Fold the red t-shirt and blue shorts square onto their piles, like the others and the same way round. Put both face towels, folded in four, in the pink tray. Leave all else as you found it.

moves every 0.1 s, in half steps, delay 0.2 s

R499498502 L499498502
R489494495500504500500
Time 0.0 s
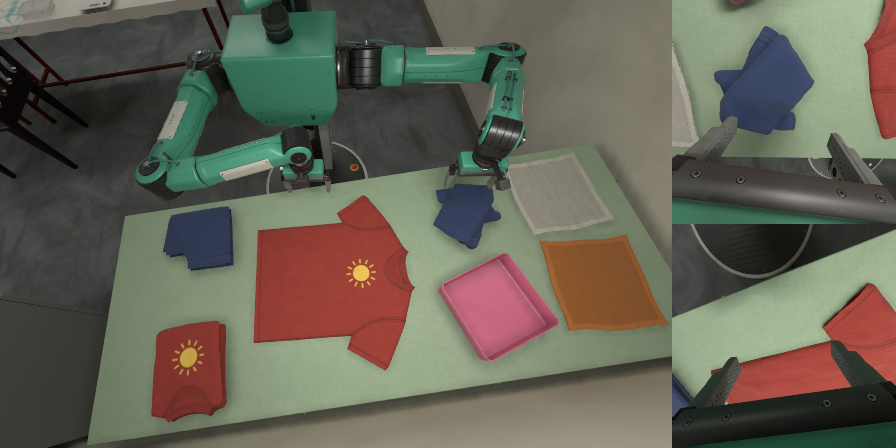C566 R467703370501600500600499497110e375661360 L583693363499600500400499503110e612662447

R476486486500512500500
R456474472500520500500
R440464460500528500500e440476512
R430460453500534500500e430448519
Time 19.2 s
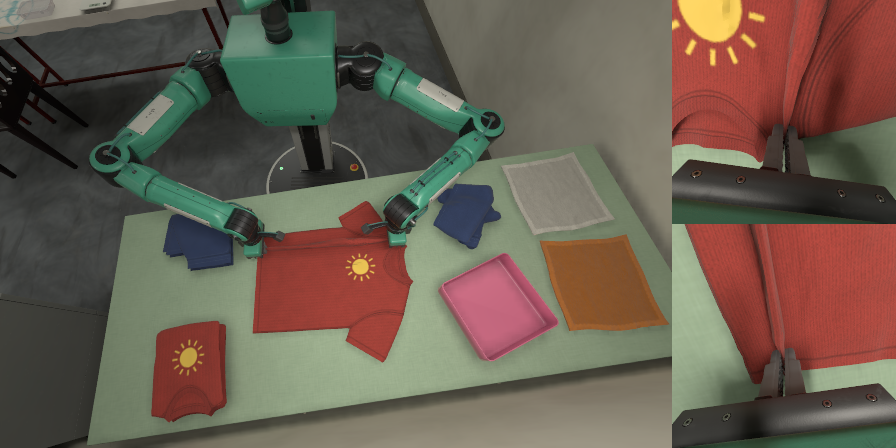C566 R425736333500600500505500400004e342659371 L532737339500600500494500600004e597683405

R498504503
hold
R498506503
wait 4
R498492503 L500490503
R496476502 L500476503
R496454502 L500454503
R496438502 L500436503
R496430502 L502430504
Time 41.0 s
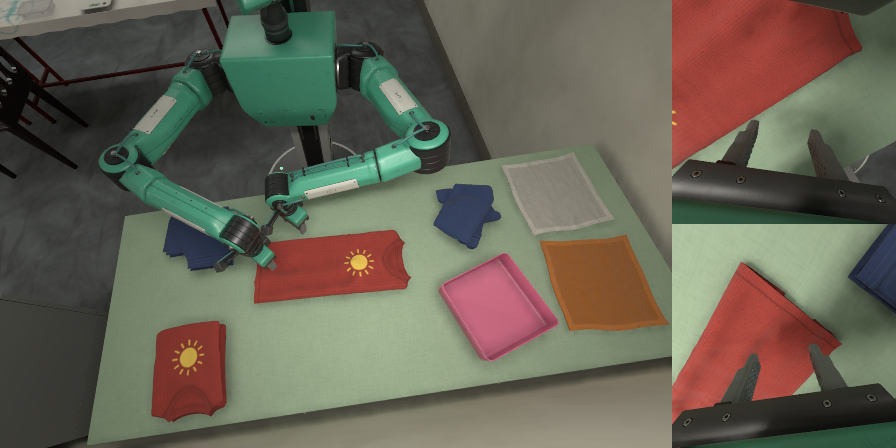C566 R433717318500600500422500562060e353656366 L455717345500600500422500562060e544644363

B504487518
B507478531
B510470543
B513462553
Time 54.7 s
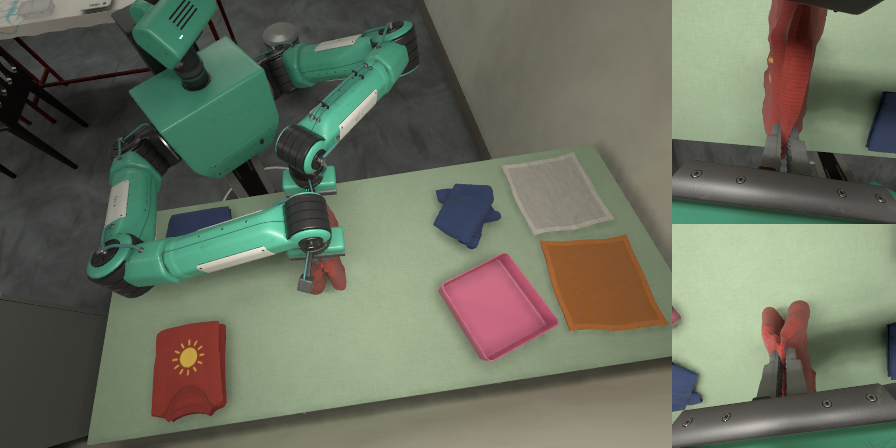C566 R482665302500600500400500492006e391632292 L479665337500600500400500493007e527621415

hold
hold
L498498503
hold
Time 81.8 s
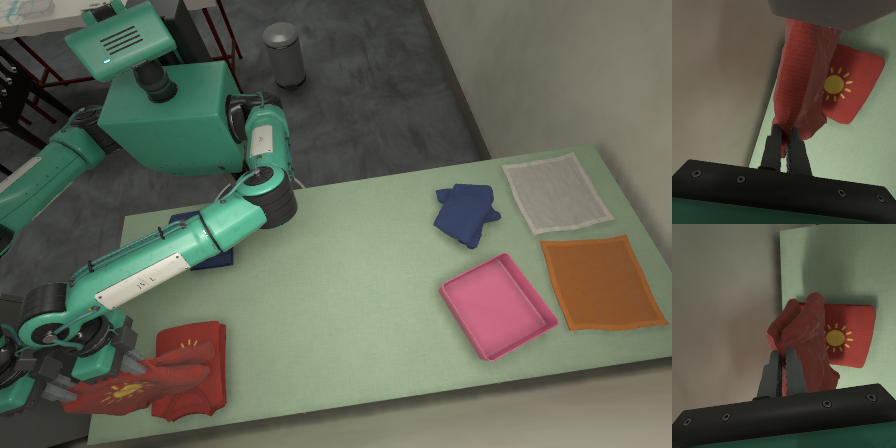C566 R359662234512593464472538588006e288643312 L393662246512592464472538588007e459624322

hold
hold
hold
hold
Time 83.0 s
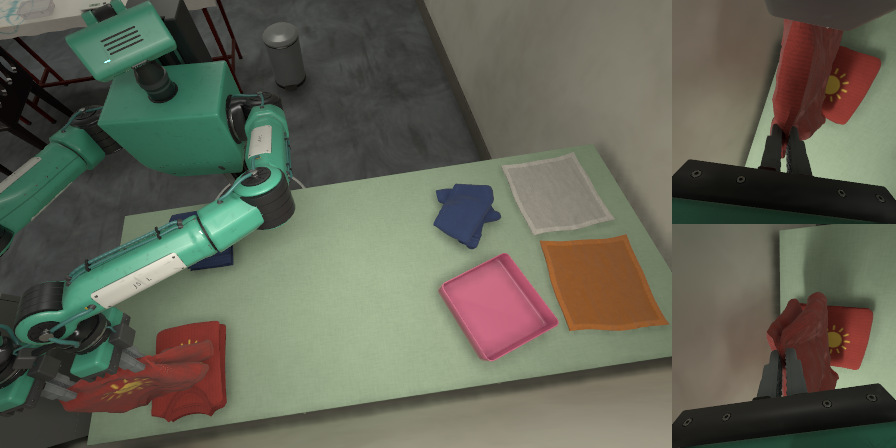C566 R359662234512593465470537588006e287644312 L392662246512593465471538588007e458624322

hold
hold
hold
hold
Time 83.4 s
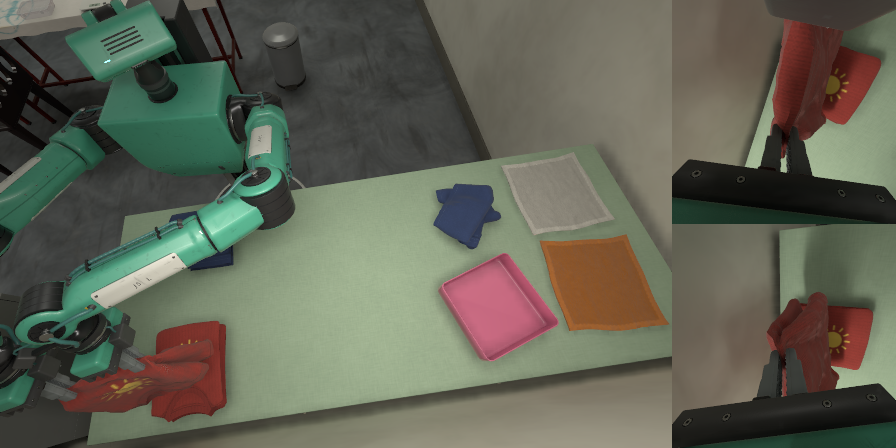C566 R359662234512593465470537588006e287644312 L392662246512593465471538588007e458624322

hold
hold
hold
hold
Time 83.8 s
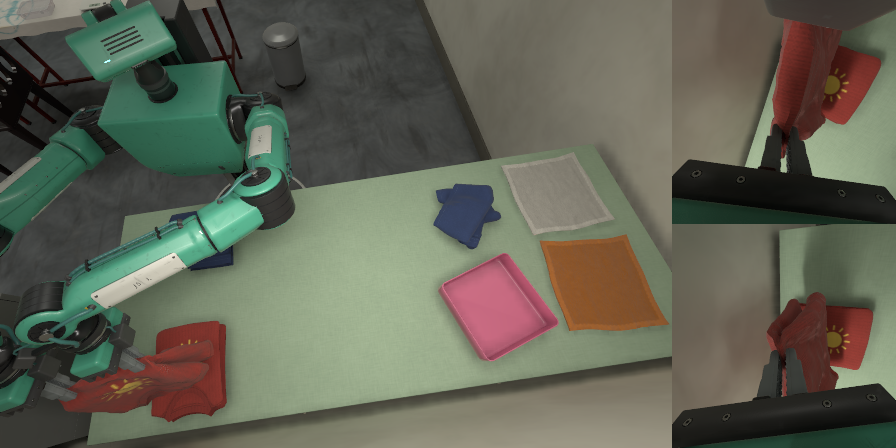C566 R359662234512593465470537588006e287644312 L392662246512593465471538588007e458624322

hold
hold
hold
hold
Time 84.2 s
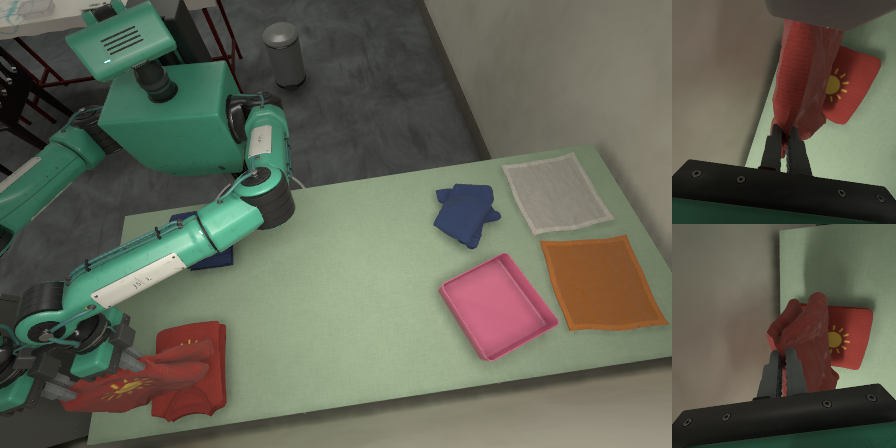C566 R359662234512593465470537588006e287644312 L392662246512593465471538588007e458624322

hold
hold
B500502500
B498509501
B496519503
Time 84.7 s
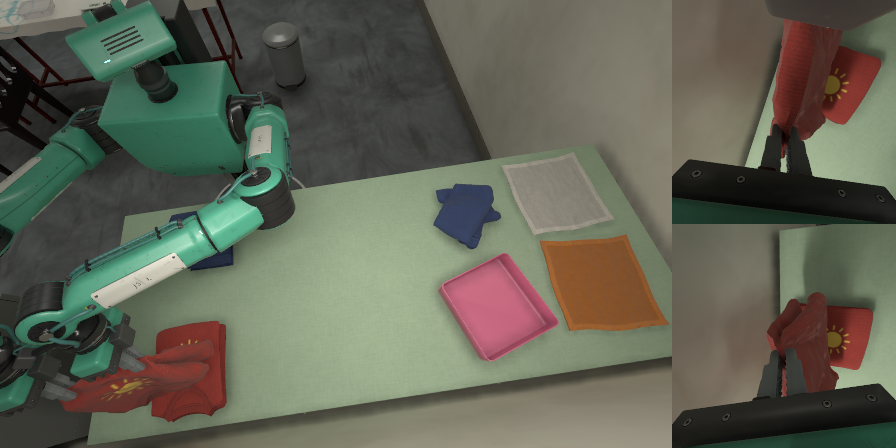C566 R359662234512593465470537588006e287644312 L392662246513593465471538588007e458624322

L507496505500500503500 B493530505
L509496504 B491541506
R508496503 B490550507
B488557509
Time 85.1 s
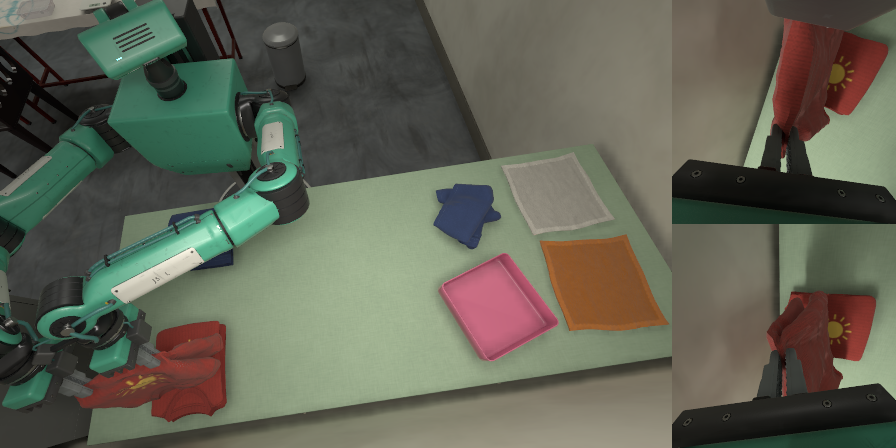C566 R369662237513593465470537588006e295644313 L402662249512593465470537588007e466624324

B487561510
B486565510
B486567510
B485569511
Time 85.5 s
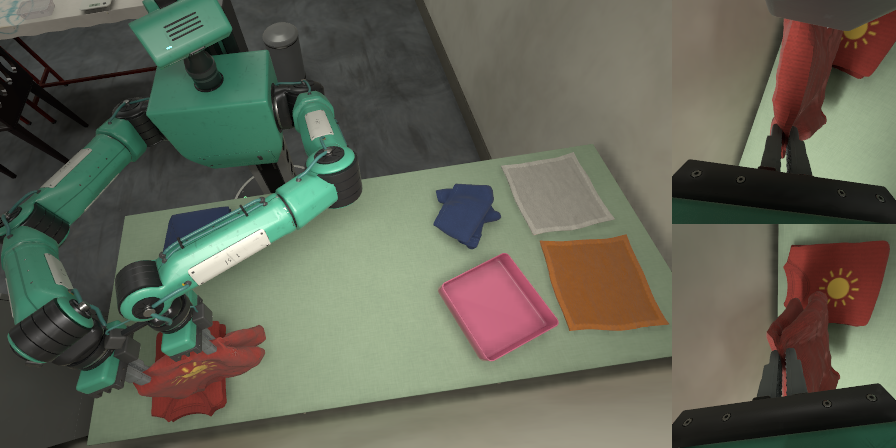C566 R399662243514593465467537587006e321644317 L432662256513593465467537587007e492624332

B485566511
B486563510
B488557509
B490550508
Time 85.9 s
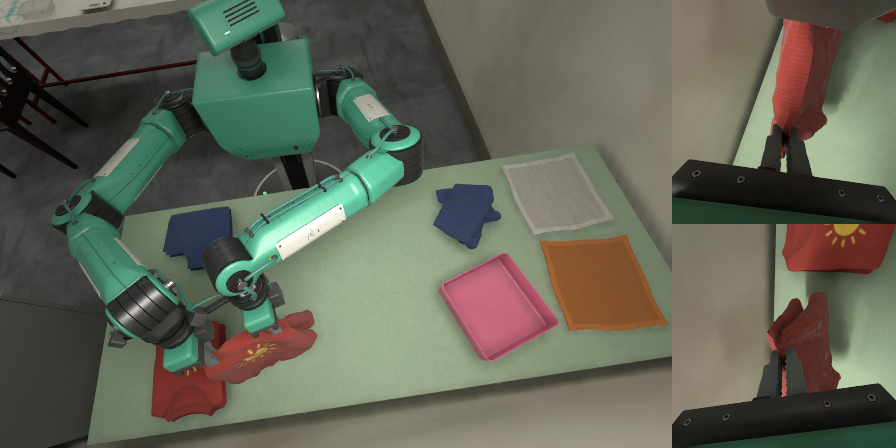C566 R433662251514593466465537586006e352644323 L465662265514593466465537586007e522624343

B491541507
B493532505
B496521503
B498510502
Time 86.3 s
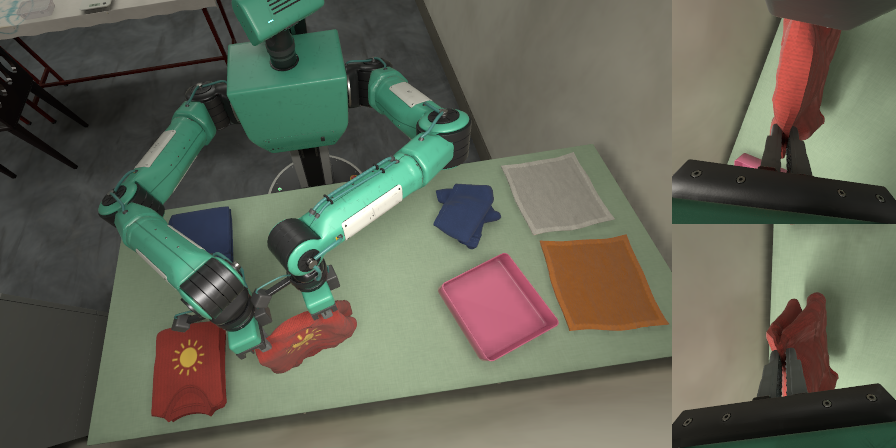C566 R456662257515593466463537585006e376644328 L489662272514593466463537585007e545624352

hold
hold
hold
hold
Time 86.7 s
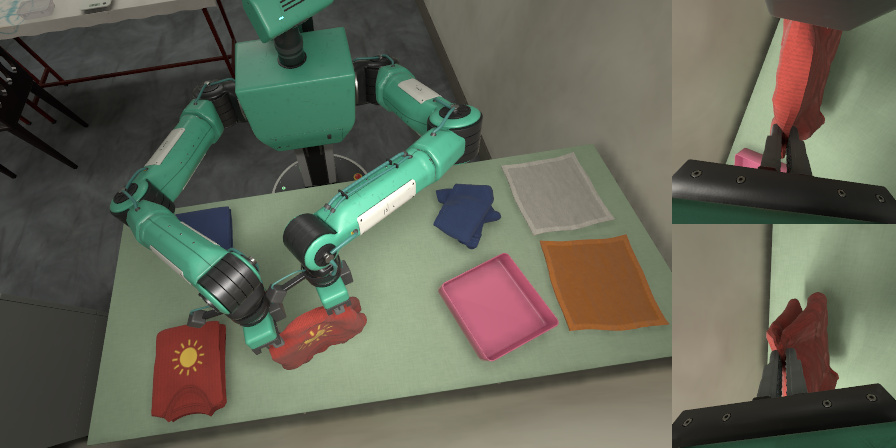C566 R460662258515593466462537585006e382644329 L492662273515593466462537585007e551624355

hold
hold
hold
hold
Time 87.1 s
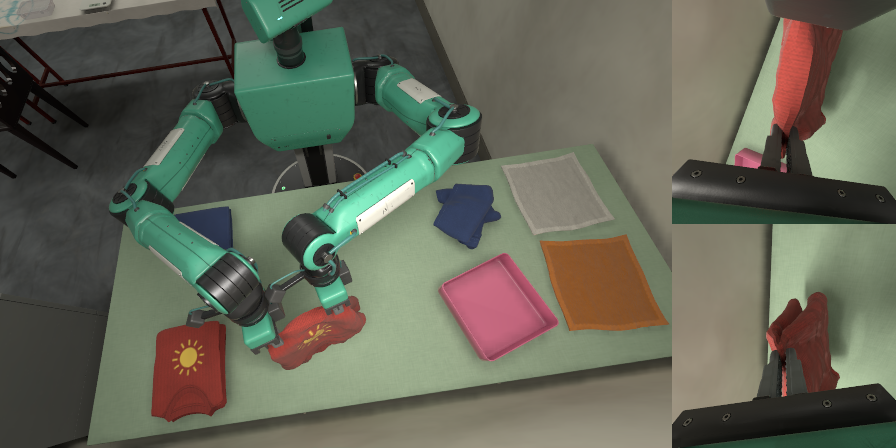C566 R460662258516593466462537585006e382644329 L492662273515593466462537585007e551624355

hold
hold
hold
hold
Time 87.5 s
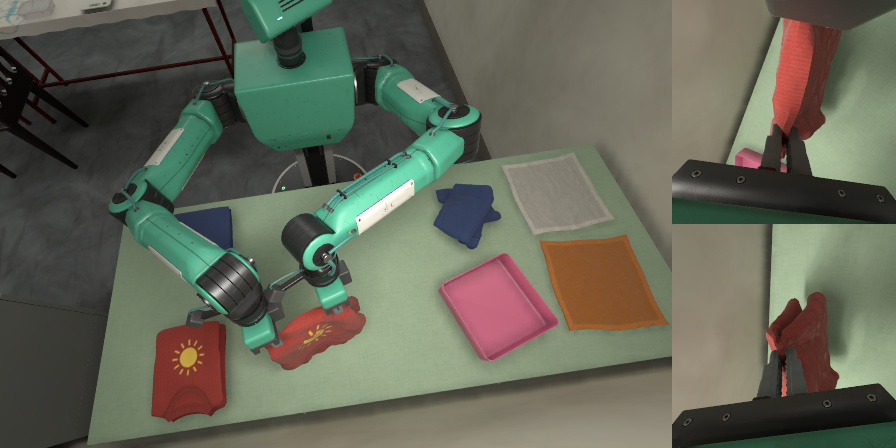C566 R460662258516593466462537585006e382644329 L492662273515593466462537585007e551624355

hold
hold
hold
hold
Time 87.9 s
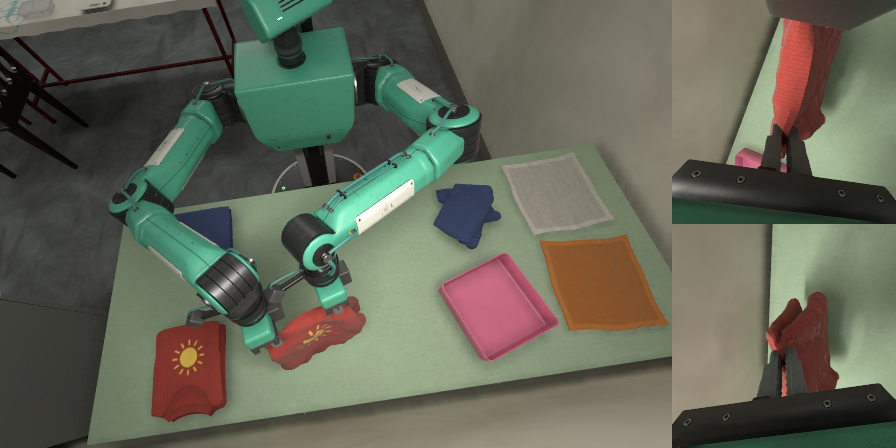C566 R460662258516593466462537585006e382644329 L492662273515593466462537585007e551624355

R500508503 L500510503
R500522503 L500522503
R500538503 L500538503
R499546504 L500546503
R499548504 L500548503
R501544506 L499544504
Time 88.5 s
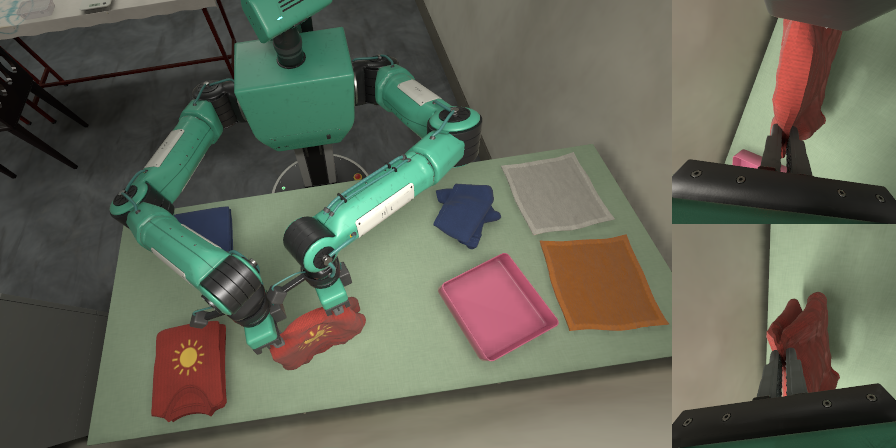C566 R460667258516593466462537585006e380646329 L492667273515593466462537585007e552626354

R499542512 L498542510e505520493
R496538517 L497538515e505512496
R489538526 L492536526
R485534536 L486534534
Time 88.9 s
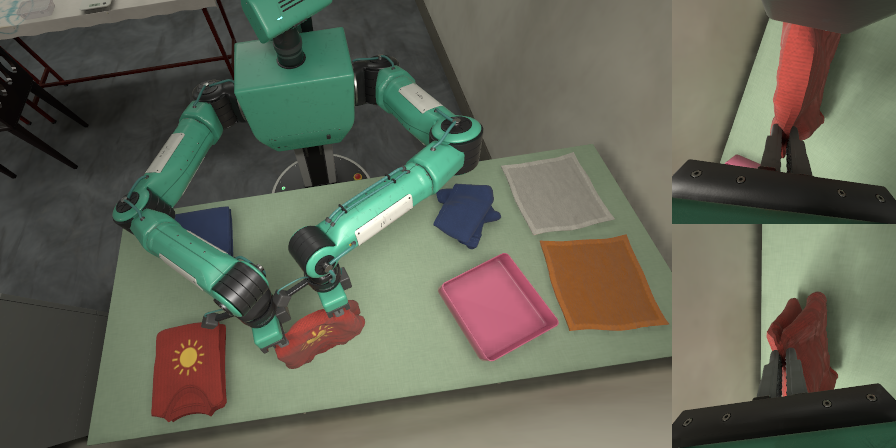C566 R460677259516593466462537585006e378651329 L492677274515593466462537585007e554631353

R482534539 L482536539
R485534536 L485534539498500499500
R486534534498500499500 L488532535
R486534534 L488532535
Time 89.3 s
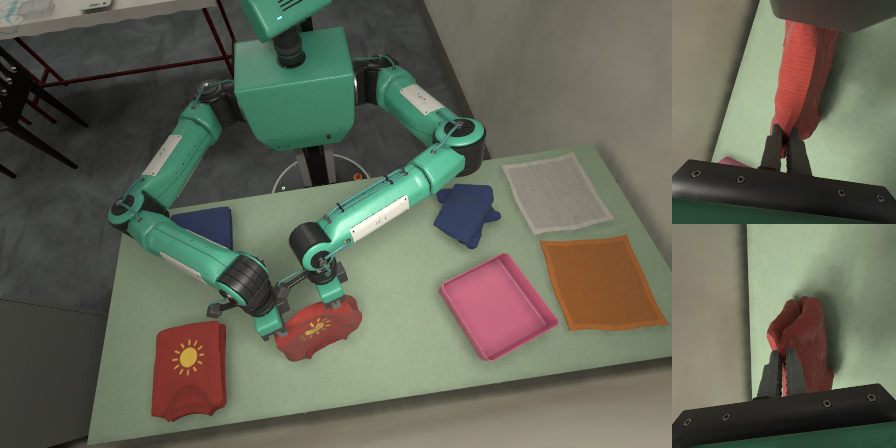C566 R457685265516593466462538585006e371656330 L489685280515593466462537585007e556633353

R488532535498500499500 L486532534498498499500
R486532534 L486534534
R486534534497500500500 L486534534498500499500e500510497
R486534534 L487534532497500500500e497506498
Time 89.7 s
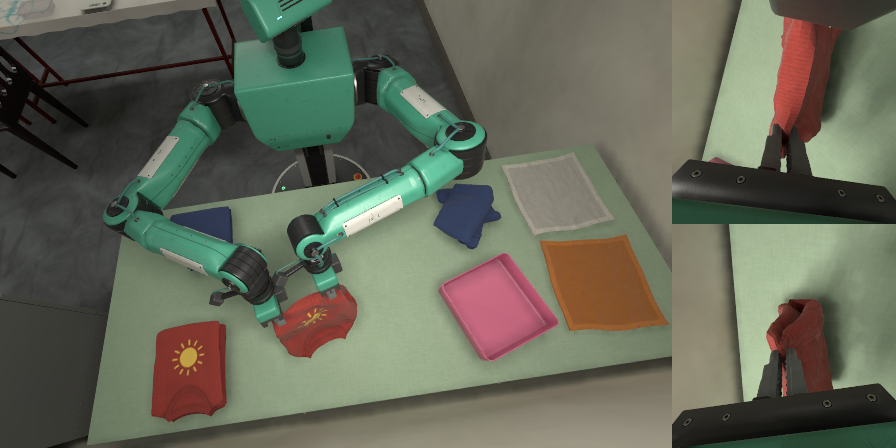C566 R454692272516592465463539584006e364660332 L486692287516592465463539584007e558635352

R488534535498498499500 L487534532
R487536532 L489536534498500499500
R487538530498500499500 L487536532498500499500
R488538531 L488536531498500499500
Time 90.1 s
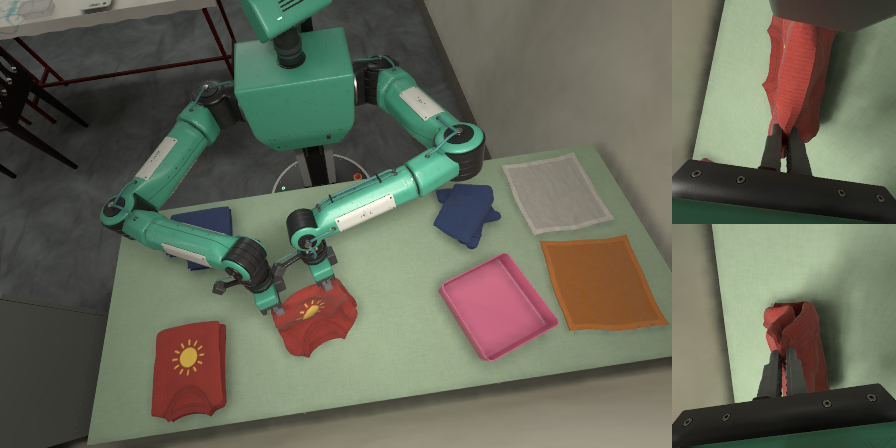C566 R451700279517591463463541584006e357665335 L483700293516592463463540584007e557636352

R488536531498500499500 L488536531498500499500
R488536531 L488538531
R489538529497500500500 L488538528497500500500
R489538529497500500500e479514512 L489538529
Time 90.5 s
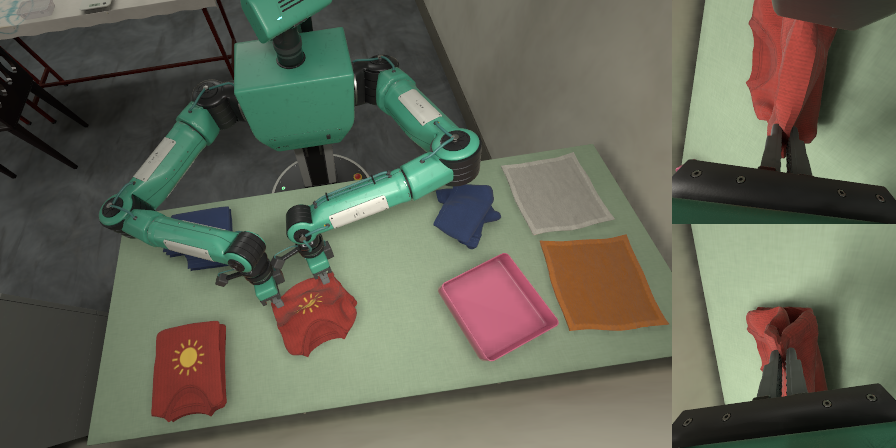C566 R449708285517591462463542583006e352669337 L481708300517591462463542583007e556639351

R489540529498500499500 L489540529498500499500
R489538526498500499500 L490538528497498498500
R490540528498500499500 L489538526e482518490
R490540528497500500500 L490540528497500500500e486514492
